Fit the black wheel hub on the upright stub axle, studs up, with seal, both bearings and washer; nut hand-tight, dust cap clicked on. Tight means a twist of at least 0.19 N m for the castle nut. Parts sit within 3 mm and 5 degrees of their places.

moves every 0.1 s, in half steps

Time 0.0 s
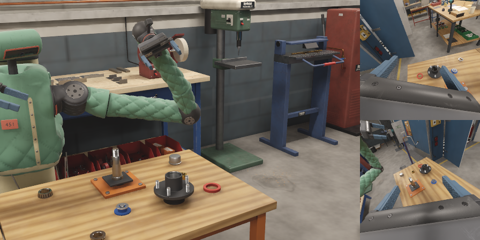C518 R376586562591538513513503401110e241654531 L486564625543539419412540473110e507644727

R496498502 L496496502
B498503501
B493510505
B486520510
B479530515
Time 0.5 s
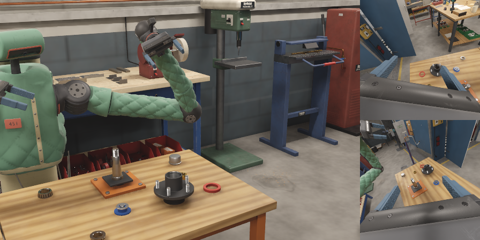C518 R382586569591538515515504401110e247653534 L490564634545539420413540472110e509644734

B472539519
B466546523
B463549525
B460553527
B460553528
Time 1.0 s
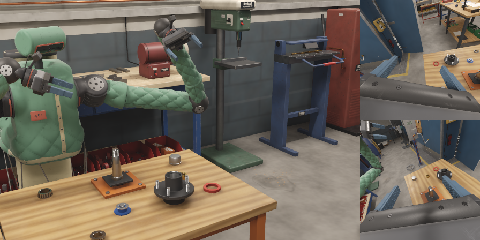C518 R408586603589538523523503403110e274653555 L511564677551539424416540464110e520644776

B460554528
B464550526
B468545523
B473538519
B479528514
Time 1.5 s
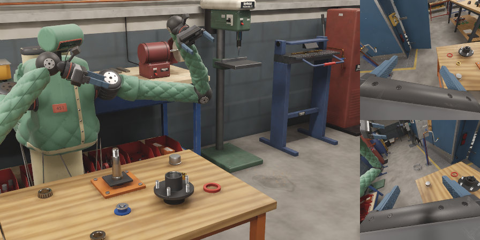C518 R429586635587539530531503405110e301654579 L526564716557539428419540458110e527643820

B487518510
B494508505
hold
hold
hold
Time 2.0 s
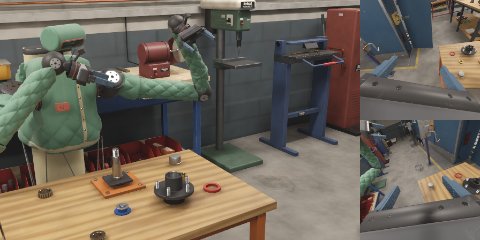C518 R432586640587538531532504405110e306654584 L528564724558539429420540456110e528643830

hold
hold
hold
hold
hold
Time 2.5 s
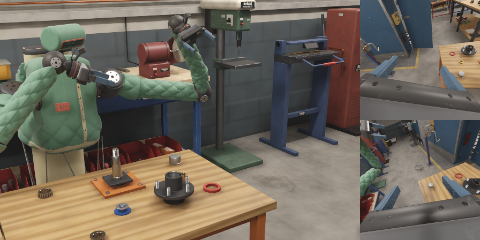C518 R432586641587538531532503405110e307654584 L528564725558539429420540456110e528643829

R504500498
R520504494504502503500
R544512488509506509500e530496500
R567520480513510511500e540488499
R590534473516512517500e555486500
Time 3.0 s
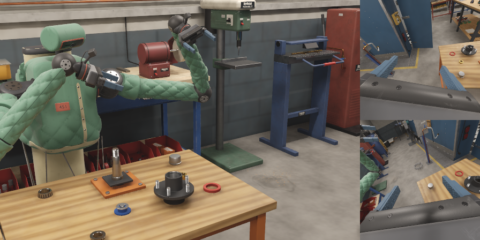C518 R444590638586542530527512405110e312652583 L528564725558539429420540456110e528644829

R611548466518516520500e566480501
R629562465518520525500e579476503
R640578464517524527500e588474508
R646596463515528528500e592466510 L496496502
R650612459512532530500e596462515
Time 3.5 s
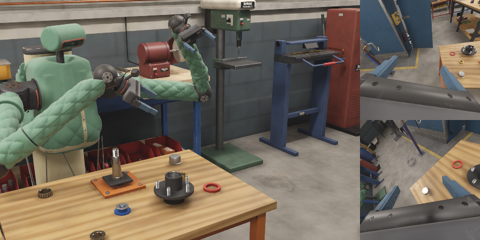C518 R480610628579558521503530405110e331645584 L528564725558539429420540456110e528643829

R648626455508536532500e601458519
R637630452502540533500e604452524
R621630447495542530500e598450527
R608628438492542527500e596448531
R589616428487542523500e590450533
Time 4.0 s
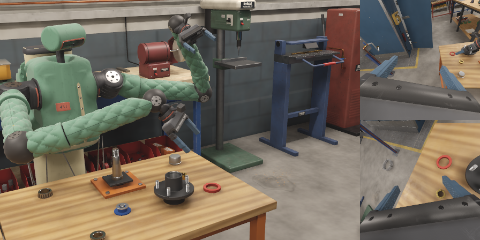C518 R513645614563577496463526411110e356632590 L528564725558539429420540456110e528643829

R571600424483540518500e587450535
R555582421479538516500e576454537
R542564421479534511500e569460536
R529542428479530507500e564466534
R518528436482524505500e552476529
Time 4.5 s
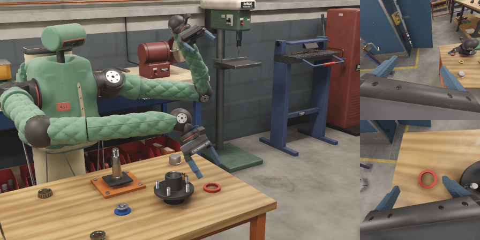C518 R526664595549580465436506424110e372620598 L528564725558539429420540456110e528643829

R511514449484518504500e546482527
R505504463489512501500e534490521
R502502483494506501500e525500516
hold
hold
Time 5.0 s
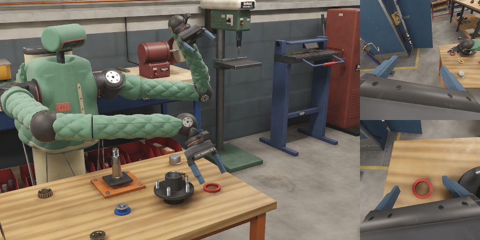C518 R528666589544579457431500428110e377616600 L528564725558539429420540456110e528642830

R497496499499502498500
hold
R498500501500500500489
R496512502
R496526502500500500478
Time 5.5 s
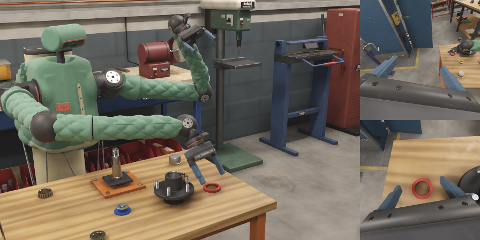C518 R528668589544578456430500428089e377617601 L528564725558539429420540456110e528643830

R497534499
R497532499
R496528502
R496516502
hold
